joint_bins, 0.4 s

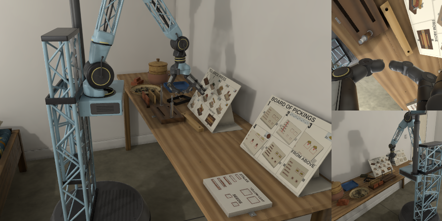R joints -16 11 -2 134 -3 32 36, 497 99 980, 5 -2 -100, 94 -33 6, 7, tips 0 -16 158, 30 125 157, 0 14 160, -30 125 157. Torso joints 490. Base. Camera 249 -1472 1520, 9 92 -38, 100 -10 1

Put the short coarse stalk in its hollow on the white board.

84 134 136 114 120 141 213 12 128 128 128 128 128 128 128 128 128 128 128 128 128 128 128 128
